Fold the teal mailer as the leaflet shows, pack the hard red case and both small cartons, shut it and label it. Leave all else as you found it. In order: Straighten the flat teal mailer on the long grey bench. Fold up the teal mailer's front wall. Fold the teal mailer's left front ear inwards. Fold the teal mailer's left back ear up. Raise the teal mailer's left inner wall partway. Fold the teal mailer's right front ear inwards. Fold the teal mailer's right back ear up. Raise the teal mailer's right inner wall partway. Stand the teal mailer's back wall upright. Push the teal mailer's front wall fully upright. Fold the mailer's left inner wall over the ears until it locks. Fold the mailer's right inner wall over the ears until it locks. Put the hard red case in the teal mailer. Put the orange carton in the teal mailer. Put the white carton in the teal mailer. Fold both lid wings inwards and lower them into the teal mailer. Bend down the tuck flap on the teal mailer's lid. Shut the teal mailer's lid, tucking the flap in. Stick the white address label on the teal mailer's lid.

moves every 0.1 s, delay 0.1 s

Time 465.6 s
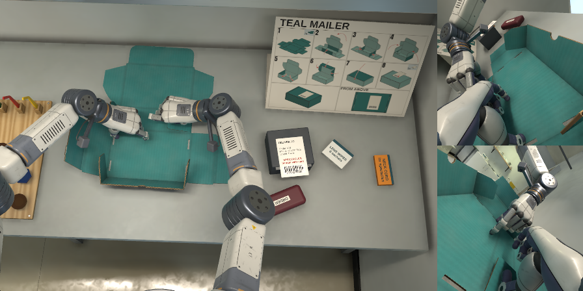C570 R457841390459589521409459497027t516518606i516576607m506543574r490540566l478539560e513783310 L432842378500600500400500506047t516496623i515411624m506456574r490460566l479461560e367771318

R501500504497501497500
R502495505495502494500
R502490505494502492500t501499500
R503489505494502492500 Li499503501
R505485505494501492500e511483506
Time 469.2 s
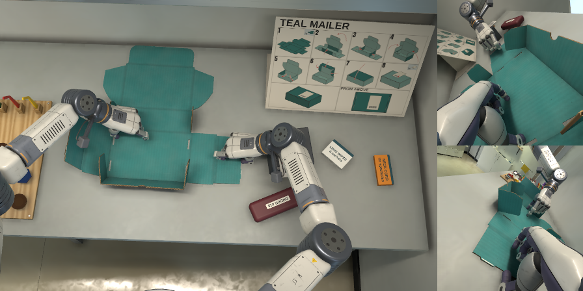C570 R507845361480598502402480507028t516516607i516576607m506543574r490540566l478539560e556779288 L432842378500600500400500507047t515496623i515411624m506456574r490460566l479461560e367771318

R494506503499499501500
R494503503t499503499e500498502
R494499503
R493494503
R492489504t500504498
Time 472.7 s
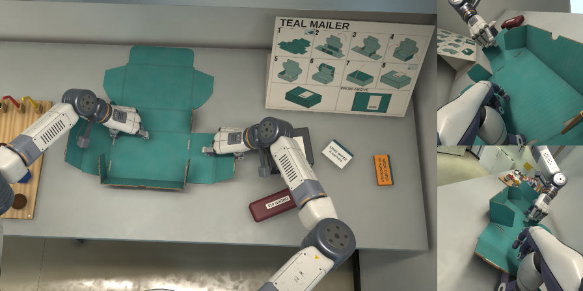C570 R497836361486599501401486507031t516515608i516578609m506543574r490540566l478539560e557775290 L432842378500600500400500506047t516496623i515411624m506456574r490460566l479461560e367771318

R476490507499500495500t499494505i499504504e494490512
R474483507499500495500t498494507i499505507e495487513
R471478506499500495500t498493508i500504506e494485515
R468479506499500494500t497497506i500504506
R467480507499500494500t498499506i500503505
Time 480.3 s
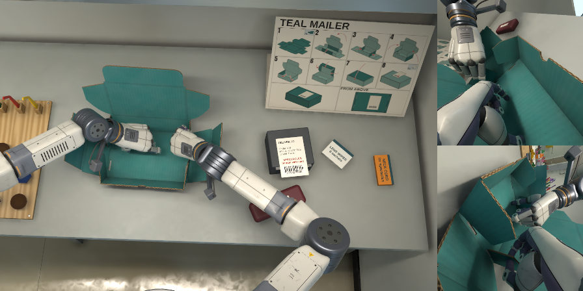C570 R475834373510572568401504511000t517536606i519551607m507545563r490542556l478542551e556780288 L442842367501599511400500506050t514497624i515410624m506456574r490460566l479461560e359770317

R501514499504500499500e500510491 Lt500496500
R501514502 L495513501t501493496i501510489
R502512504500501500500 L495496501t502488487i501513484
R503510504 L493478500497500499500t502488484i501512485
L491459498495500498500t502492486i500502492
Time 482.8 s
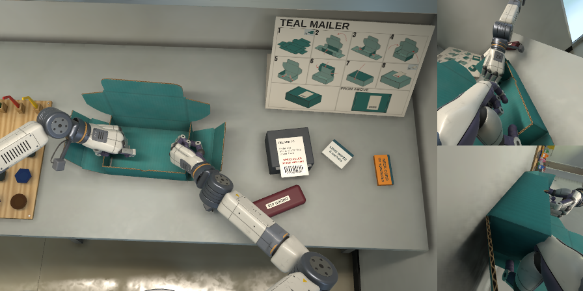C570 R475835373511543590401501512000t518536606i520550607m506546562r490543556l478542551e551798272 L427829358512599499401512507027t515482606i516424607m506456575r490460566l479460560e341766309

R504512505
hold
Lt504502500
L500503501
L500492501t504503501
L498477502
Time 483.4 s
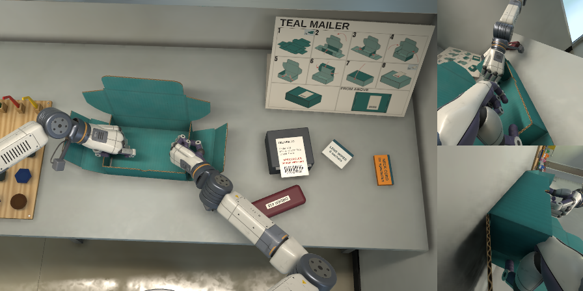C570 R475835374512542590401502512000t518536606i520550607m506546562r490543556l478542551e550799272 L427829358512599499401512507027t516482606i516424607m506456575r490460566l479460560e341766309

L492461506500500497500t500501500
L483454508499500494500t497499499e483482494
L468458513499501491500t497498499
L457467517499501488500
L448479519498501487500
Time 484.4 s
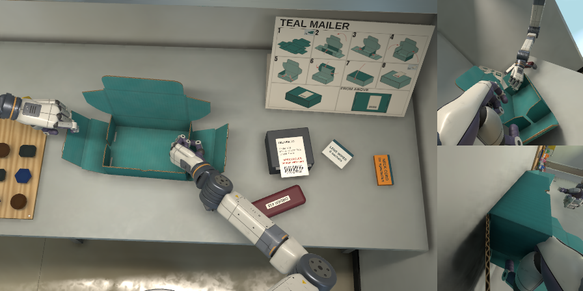C570 R475835374512542590401502512000t518536606i520550607m506546562r490543556l478542551e551799272 L394806367541591496409541508027t516482606i516424607m506456575r490460566l479460560e328763299

L484507507
L494504505
hold
hold
hold
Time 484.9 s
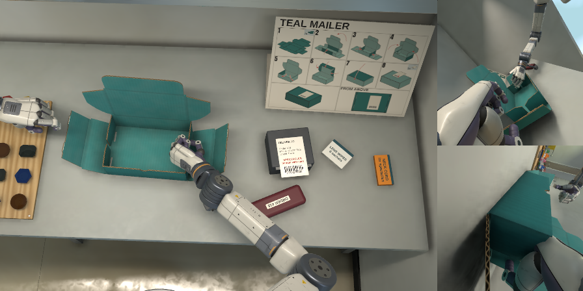C570 R475835374512542590401502512000t518536606i520550607m506546562r490543556l478542551e551799272 L385808369547588496412547508027t516482606i516424607m506456575r490460566l479460560e329765299

hold
hold
L502502503
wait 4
Lt500502504i499497506
Lt503509512i498488514
Lt499519517i499477516
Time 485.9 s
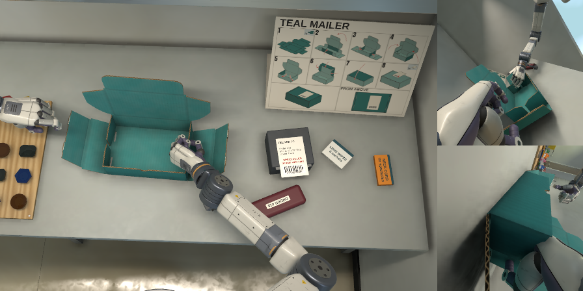C570 R475835374512542590401502512000t518536606i520550607m506546562r490543556l478542551e551799272 L385808369546588496412547508030t516484608i515422611m506456575r490460566l479460560e329765300

Lt499526513i500475510
Lt499521505i501484503
Lt500512500i501494500
Lt499504499
hold
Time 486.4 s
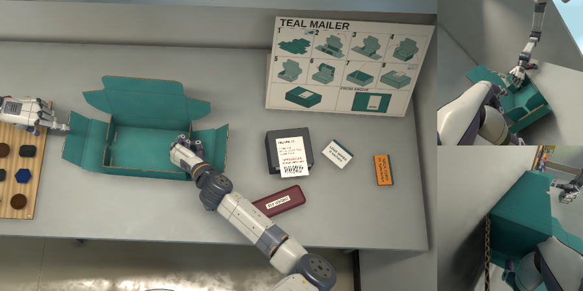C570 R475835374512542590401502512000t518536606i520550607m506546562r490543556l478542551e551799272 L385808369546588496412547508071t517512623i515395624m506456575r490460566l479460560e329765300

R504513504t502518489i503485489 L501502503t499490501i500505501
R504514503504500500500t503521487i504483486 L499506503499500499500t500486501i500511501
R504516502502500500500t503521486 L497510503t500486501i500514501
Rt503523486i504481485 L494515503499500498500i500513501
R504515503503500499500 L493517504500500498500i500513500
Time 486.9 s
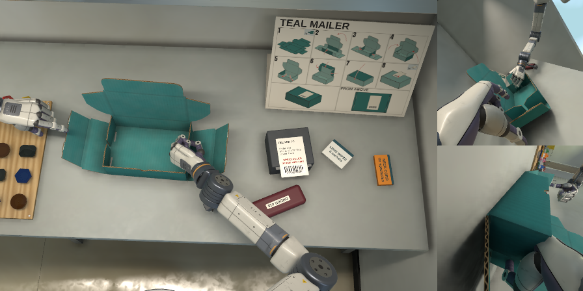C570 R475835373511544589401501512000t518536606i520550607m507546562r490543556l478542551e551798273 L384811369548588495413548507049t516496626i515409625m506456575r490460566l479460560e330767300

L492519503500500497500t500498498i500512500
L492519504t500491500i500510500
L492520503499500498500t500488500i500505500
L492520504499500498500t500498500i500501500
L492519504499500497500t500492499i501511498m500500498r500500498l500500499
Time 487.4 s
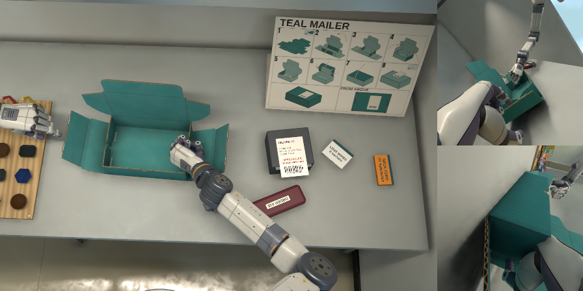C570 R475835373511544589401502512000t518536606i520550607m507545563r490543556l478542551e551798273 L380819370551586495415552507033t515488625i515422626m506456575r490460566l479460560e333770301

L492519504t500498500i500501500m500500499r500500499l500501500
L494516503500500498500t500496500
L498512502500500498500t500498500i499495501m500500501r500500501
L514508502499500496500
L531504501499500495500
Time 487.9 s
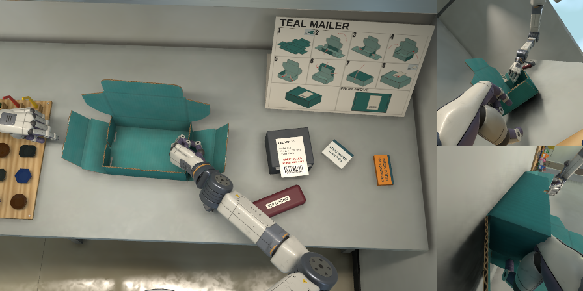C570 R475835373511544589401502512000t518536606i520550607m507545563r490543556l478542551e551798273 L378826370556583495418556507029t515484624i515423626m506457574r490460566l479461560e338775303

L542503499499500493500e506519494
L543502499499500492500
L540502499499500490500
L537501500499500490500
L536500500499500492500e513518497
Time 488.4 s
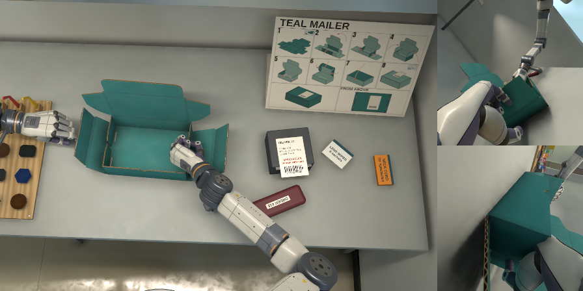C570 R475835373511544589401502512000t518536606i520550607m507545563r490543556l478542551e551798273 L396825368566575494425566507028t515483624i515423626m506456574r490460566l479461560e342782301

L537499500499500495500e512515497
L537498500e508511497
L534499500e505506499
L529500500
L524501501
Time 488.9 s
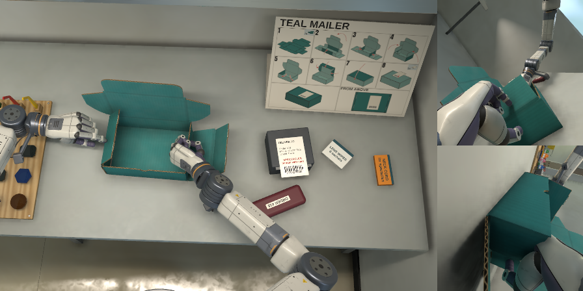C570 R475835373511544589401501512000t518536606i520550607m507545563r490543556l478542551e551798273 L415824367571571494430571506028t515483624i515424625m506456574r490460566l479461560e347788300

L519502501i500498500
L514503502500500501500t500499500i500501500
L510505502500500508500t500494499i501507499m500500499r500500499l500499499
L507506502501500516500t500486498i501515498m500500497r500500497l501499498
L507507502502500521500t500491499i501509499l501500497
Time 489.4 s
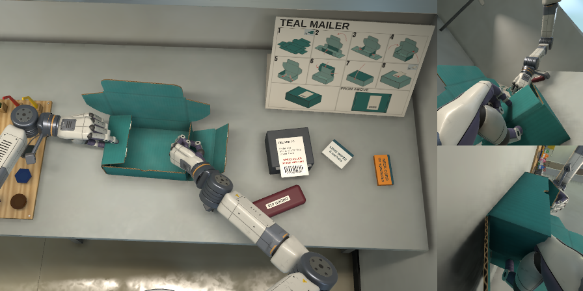C570 R475835373511544589401502512000t518536606i520550607m507546563r490543556l478542551e551798273 L420824366563577494423564507025t515481624i515427625m506456573r490460565l479461559e347787301

L507508502502500522500t500494499i500505499m500500497r500500497l501500497e490481508
L507509502501500522500t500496500m500500498r500499498
L507510502501500523500l500499499
L507511503501500522500
L505510503502500521500
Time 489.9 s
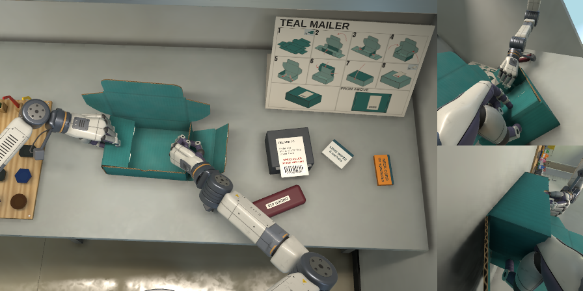C570 R475835373511544589401502512000t518536606i520550607m507546563r490543556l478542551e551798273 L421827366535594497407535508020t515479624i515432624m506456570r490459562l479460556e344780304

L502510503501500515500t500493499i500503500
L500509503500500508500r500500501
L498509503i500503500m500500501l500500501
L497509503500500501500t501494499i501503500
L496510503500500500500i501504500
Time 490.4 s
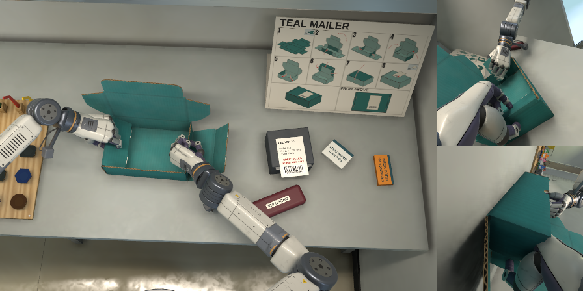C570 R475835373511544589401502512000t518536606i520550607m507546563r490543556l478542551e551798273 L421830366518598498402518509015t515475623i516433624m506457570r490459563l479460557e345776307

L496510503499500499500
L497511503499500499500t500497500i500504500
L498511503t500497500i500505499
L498511503t500495500i500506499
Lt500493499i500507499m500501500r500500499l500500499
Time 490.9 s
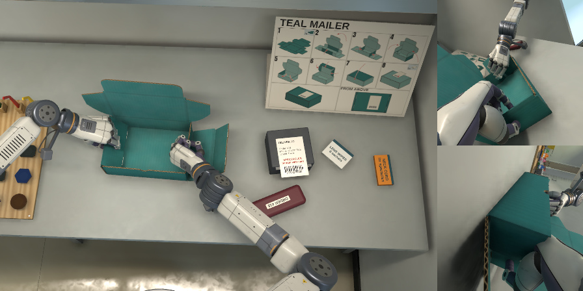C570 R475835373511544589401501512000t518536606i520550607m507545563r490543556l478542551e551798273 L420832366520598499402520509012t515473624i516436624m506456569r490459563l479460557e345777306

Lt501491498i501508498m500501500
Lt501489498i501509498
L497510503t501488497i501510497
Lt501487497i501510497m500501500r500500499
Lt501486496i501511497l501500499
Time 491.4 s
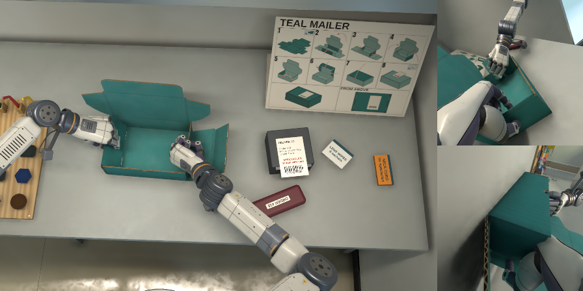C570 R475835373512544589401501512000t518536606i520550607m507545563r490543556l478542551e551798273 L420832366519598499402519509010t515472624i516438624m506455569r490459562l478460556e345777306

R504515503t503519489i504484488 L496507503499499499500t501485496i502512497m500501499
R504516502502500499500t502514492i503487491 L495502503498499497500t501484495i502512496r500499498l500500498
R504517502t501512494i502489493 L493499503498499491500t501483495i502513495m500500498r500499498
Rt501510495i502491494 L492499504497500481500t502485496i502513496m500500497r500500497l500499498e497512490
Rt502508496i502492495 L493502504498500480500t501490498i501511497m500500497r499499497l501499498
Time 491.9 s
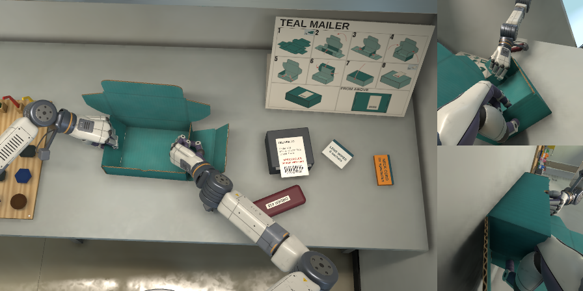C570 R475836373512545589401502512000t517536606i520550607m507546562r490543556l478542551e551797273 L419831366530595497405530509007t515468623i515438625m507455567r490459559l478460554e344779304

Rt501507497i501493496 L495509504499500487500t501493499i501509498m500500497
Ri501494496 L498514503499500497500t501496499m500500497l500499498
Rt501506498i501495497 L500516503499500502500t501497499i502509497r500499498
L501520503500500507500t500499500i501508498
L501523503500499510500t500496500
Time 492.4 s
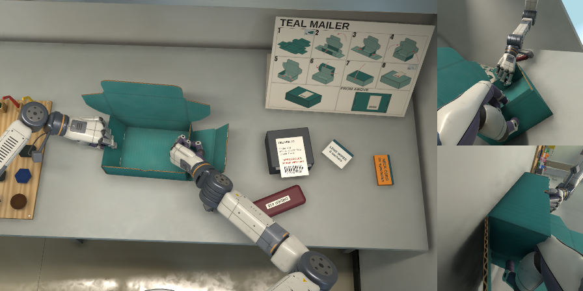C570 R475836373512545588401502513000t517536606i521550608m506546562r490543556l478542551e551797274 L419833367539592497408539509008t516468623i516437625m507454562r490457556l478458551e345782303

Rt501505498 L501526502500499513500t500496499
L500528502499500513500i501507498
Rm500499501l500500501 L500523502498500512500t500496499
Ri500496497 L500513502497500510500m500501504r500500501
Rr500500501 L499507502497500507500i501504499
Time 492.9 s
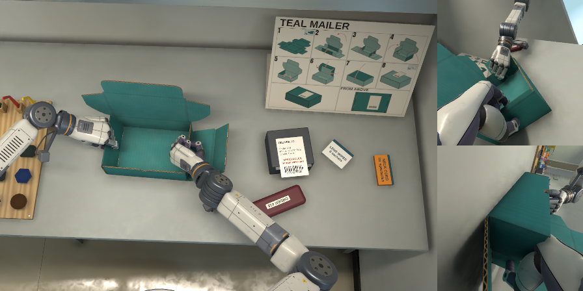C570 R475836373512546588401502513000t516536606i520550608m506545562r490543556l478542551e551797274 L419833367524597500403524509007t516468623i516439624m507455559r490457556l478458551e345779305

hold
Rm500499502 Lm500500504l500500501
Rl501499500 Lt500497499
hold
Lt500494498i501509497m500501504r500500501l501501501
Lt501482493i503520492m500501505r500501501
Lt503470486i506532484m500500504
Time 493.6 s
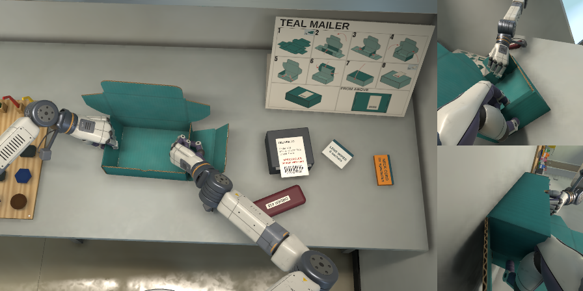C570 R475836373512546588401502513000t516535606i519550607m506545562r490543557l478541552e551797274 L419833367520598499402520509005t516467623i516438625m507455561r490457557l478459552e344777306

Lt504467484i507534482m499500503r500500499l500500499
Lt504467484i507533482m499500502l500499499
Li507533482
Lt504467483m500500502r500499499l500499499
hold
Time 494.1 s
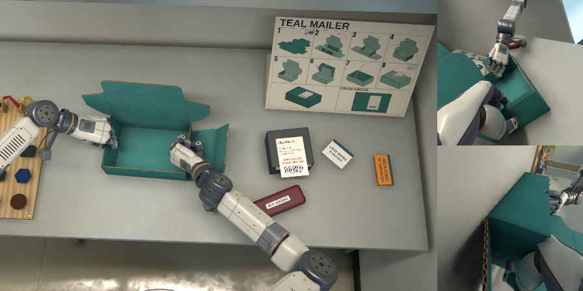C570 R475836373512546588401502513000t516535606i519550607m506545562r490543557l478541552e551797274 L419833367520598499402520509002t516465623i516441624m506455561r490458557l478458552e344777306

hold
R503516501503499500500 L499501502499500498500t504470485i506530484m500500501
R503517501502499500500 L499496502498500495500t503477491i505523490r499500499
L497495502497500486500t502484494i503517493
L495497502497500480500t501487496i502514495e499514490
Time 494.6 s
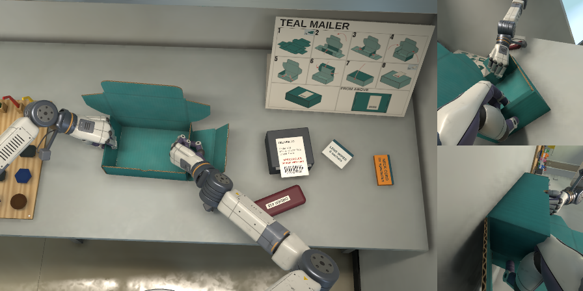C570 R475836373511547587401502512000t516535606i519550607m506545561r490543557l478541552e552796274 L419832367524597498403524509003t516465623i516441624m506454562r490457556l478458551e344778305

L495506502498500483500t501490497i502511496e502514492
L497512503t501492498i501509497
L500516503499500500500t501494498i501509497
L501516503500500504500t501495499i501508498
R504516501 L502520503500499509500i501507498
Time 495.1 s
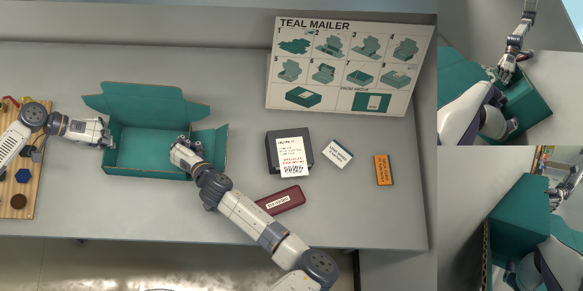C570 R475836373511547587401502512000t516535606i519550607m506545562r490543557l478541552e552796274 L418833367541591496409541508005t516466623i515439625m506454562r489457556l478458551e345782303

L502524502500499512500t500496499i501506498
L502527502499500513500
L502527502498500513500m500501503
L502518502497500511500i500503499
L501507502497500508500t500496499r500500501
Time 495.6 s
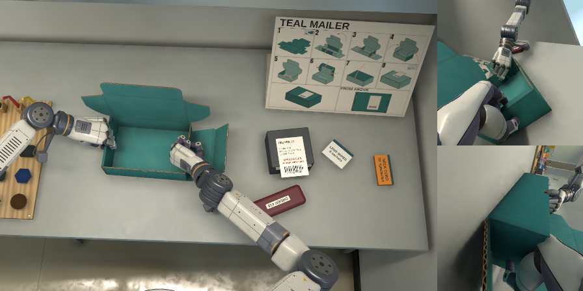C570 R475836372512548587401502512000t516535606i519550608m506545563r490543557l478541552e551796275 L419833367527596500404527509003t516467623i516443624m506454560r489457556l478458551e345779305

L501505502m500501504l501501501
L501505502498500503500
hold
L501506502499500501500m500500503
Lt500497500
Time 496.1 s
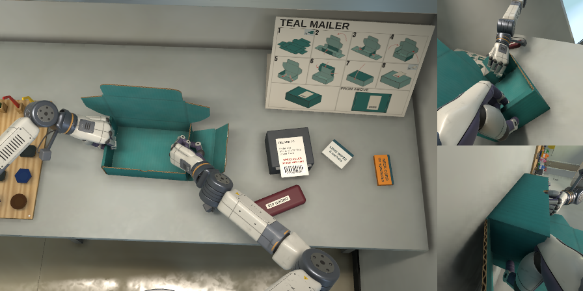C570 R475837372511548587401502512000t516535606i519550607m506545562r490543557l478541552e552796275 L418833367520598499402520508002t516466623i516442624m507455561r490457557l478459552e344777306

hold
Lt501488497i502512496m500500504r500501501l500500501
Lt502475490i504524489
Lt504467483i507531482m500500503
Lt504467483i506530482m500500502r500499499l500500499
Lt504466482i506532481m500500501
